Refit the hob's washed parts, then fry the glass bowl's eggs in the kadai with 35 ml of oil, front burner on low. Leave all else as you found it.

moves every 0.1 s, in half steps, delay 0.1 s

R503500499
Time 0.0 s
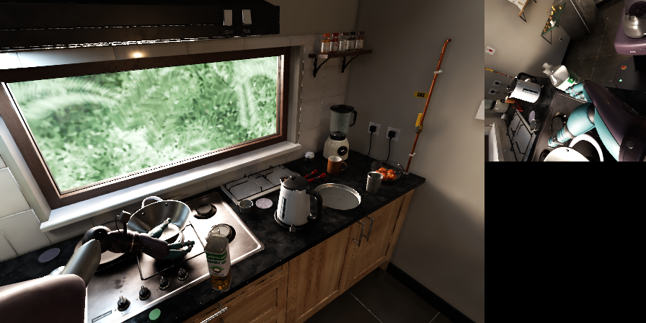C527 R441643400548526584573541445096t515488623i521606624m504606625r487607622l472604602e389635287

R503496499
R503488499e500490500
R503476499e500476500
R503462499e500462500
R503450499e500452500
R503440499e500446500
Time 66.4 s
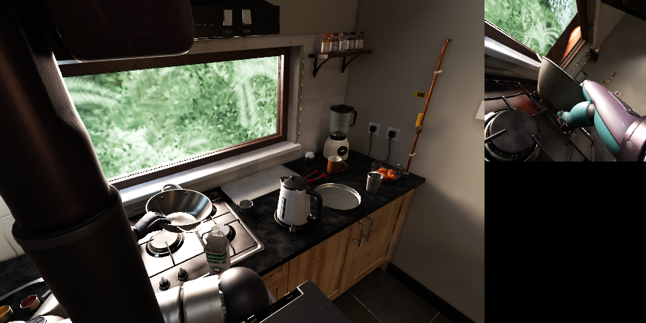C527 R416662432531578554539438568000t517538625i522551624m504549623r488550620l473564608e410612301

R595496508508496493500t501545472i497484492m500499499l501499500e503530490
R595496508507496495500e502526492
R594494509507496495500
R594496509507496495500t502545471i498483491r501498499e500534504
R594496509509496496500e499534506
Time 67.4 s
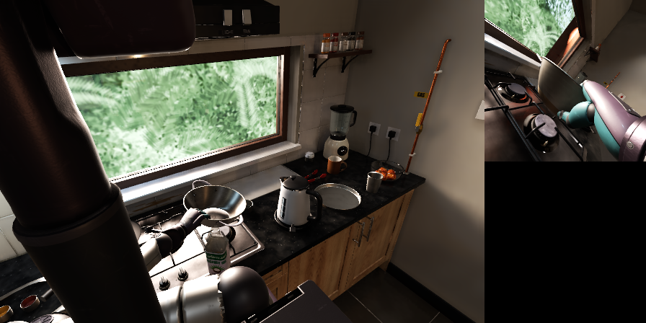C527 R453664437529576558534436568000t517538625i522551624m504550623r488550619l473563608e409617306

R513540497t501545472i498483492m500499500l501500500e510576489
R504540493e514578482
R499540488e515572479
R497538483e516560477
R496536482e517556475
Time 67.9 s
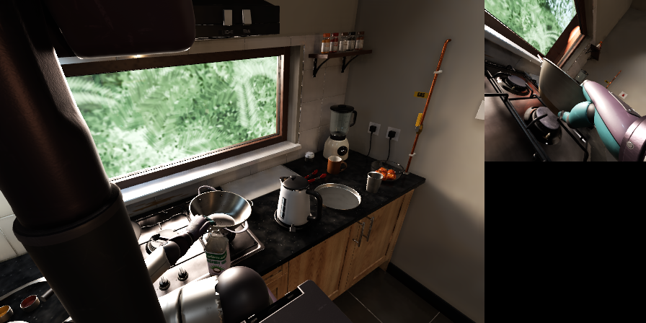C527 R455674436529576558534435568000t515538624i518551625m504550624r488550619l474563608e411627305

R493534483i501481490r500497499e517552475
R495534484i501479489m501496498e516544481
R495526488t503540474i500477488m501494497r501494497l499500500e512532486
Re506516492
Ri498478489r501492496e504508497
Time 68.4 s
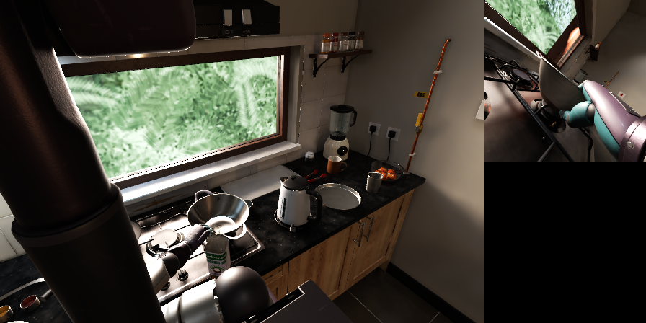C527 R454680433531574559532433567000t515542624i521554626m504553625r488554621l473563609e413635301

R499504497e504506502
Re503504499
Re503506499
Re503506499
hold
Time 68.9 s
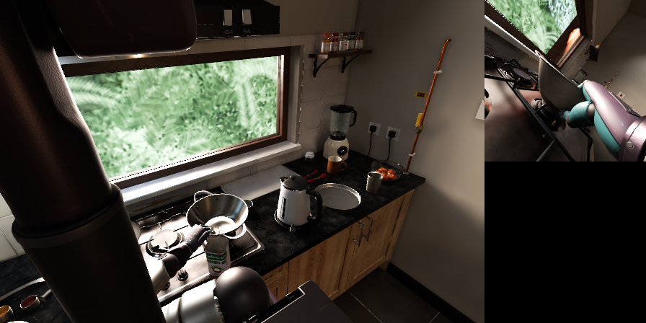C527 R454680433532574559532433567000t515542623i522554626m504553625r488554621l473564609e413635301

hold
R501510498495500509500t501522490i499488495m500497499r500496498
Rt500501500i500499500m500499500r500499500
Rt500498500i500502500m500502500r500502500l500502500
Rt500496499i500503499m500504499r500503500l500504500
R500508500t500489500i500510500m500510500r500506500l500508501
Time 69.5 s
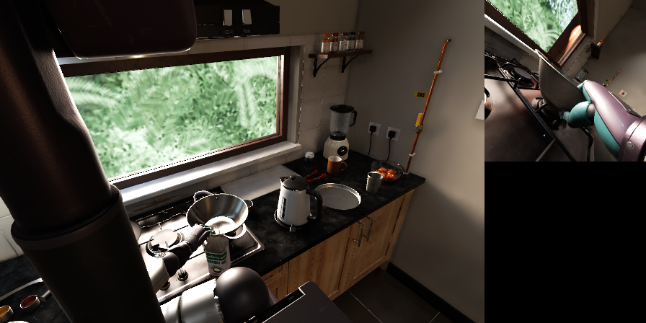C527 R454681433530576558534435568001t515540624i522557626m504556626r488557621l473565609e412632302

Rt500478500i500521498m500518499r500519500l499522501
Rt500470501i499530499m500527500r500532500l499534494
Rt500465501i499533500m500530501r500538500l500533488
Rt501472500i499527499m500530500r500529500l501522488
Rt500481498m500521500l503513491
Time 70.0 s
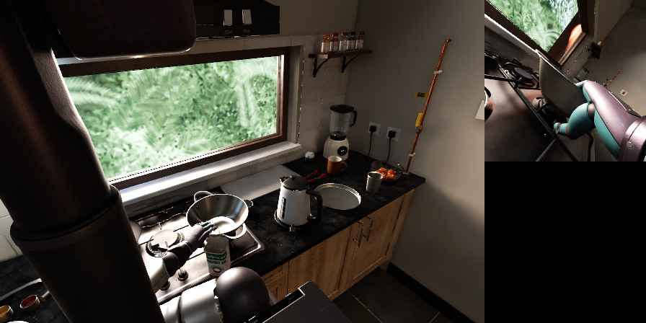C527 R453681433529577557534436568078t515501625i521597626m504591626r488597622l472605601e412632302

Rt500491498l501511491
Rl500497502
Rm500500499l499492507
Rt500496499l499491507
Rl500494504
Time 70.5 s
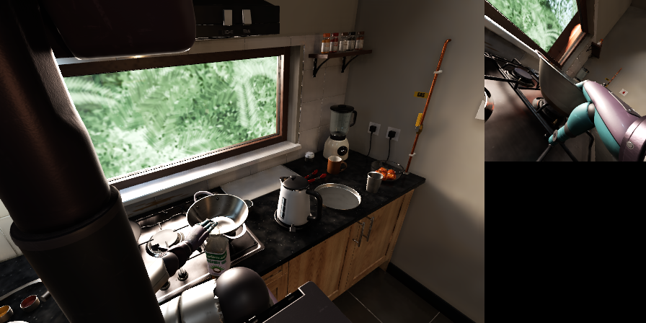C527 R453681433529576558534436568096t515490624i521605624m504606625r488606622l472608599e412632302

Rt500495498l500496503
R503508499
Rl500497502
Rt500495499l500499500
Rl500501499
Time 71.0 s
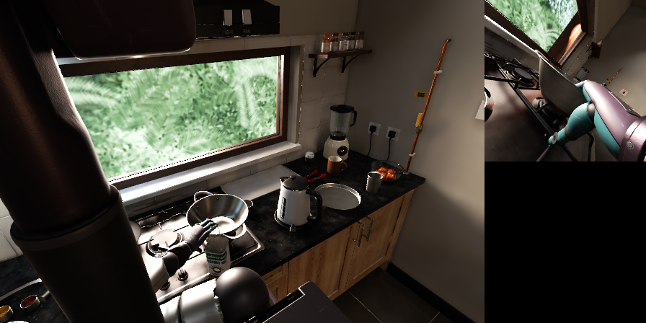C527 R453681433529577557534436568096t515489623i521605624m504606625r488606622l472603603e412632302

Rt500494498
hold
R499500493
R495484484t500494498
R488464471
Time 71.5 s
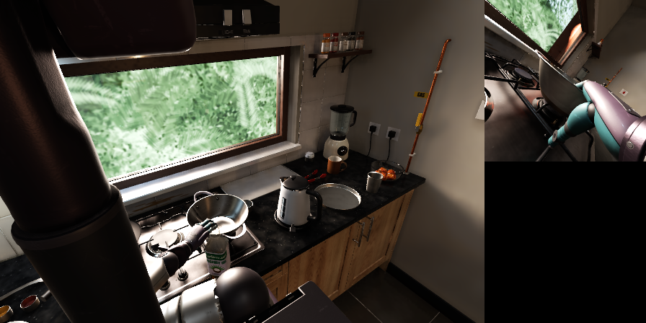C527 R453680432529577557534436569096t515486622i521605624m504606625r488606622l473601604e412631301

R485444463t500499500l499504498
R481434459t500503501
R482432460t500504501
R481430459
R481424459498498499500
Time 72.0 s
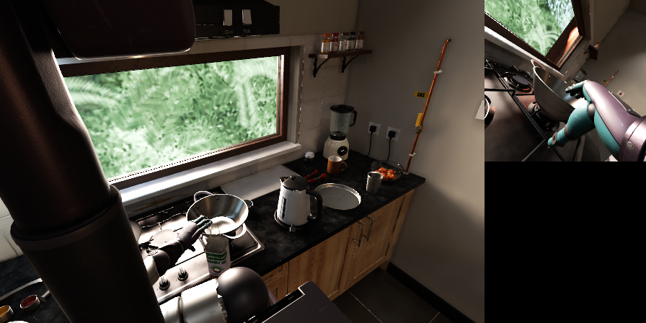C527 R449667424529577558534436568096t515488623i521605624m504606625r488606622l472605602e413618292

R478422464494496499500
R471426474482490500500
R463438486471484499500
R458448494462480499500
R458456499459478497500
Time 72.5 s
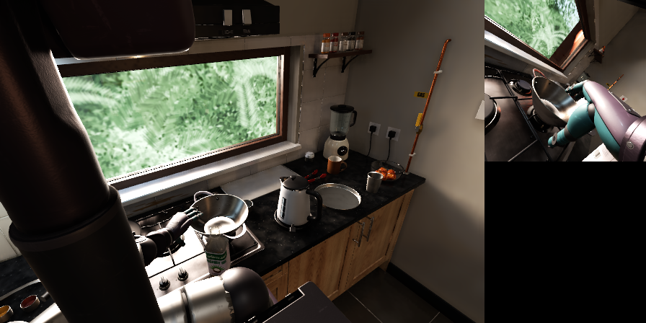C527 R442653418525584548528446579096t515488623i521605624m504606625r488606622l472605602e417591289

R457458501458476499500
R457460501458476499500
R456460502458476499500
R455462500459476502500
R455460500460476504500
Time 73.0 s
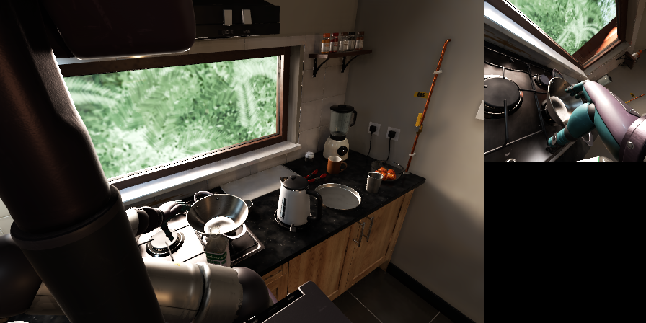C527 R432646417521595524512473596096t515488623i521605624m504606625r488606622l472605602e432555305

R458462494461474507500
R458464490461474511500
R460466486461474514500
R461466485462476517500
R461468485461476519500
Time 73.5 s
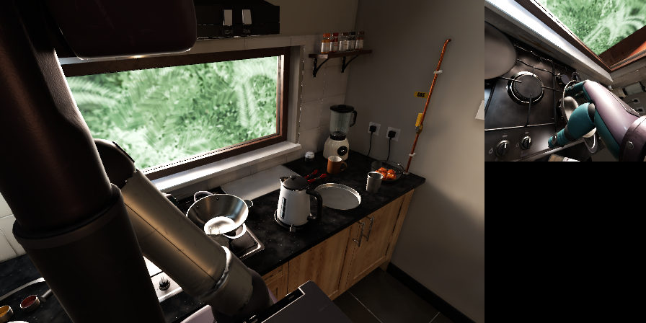C527 R422639414512599499494502600096t515488623i521605624m504606625r488606622l472605602e454536323

R461468485463476520500
R462472483462474521500
R463474479464474522500
R466476474468472524500
R468480470470472528500
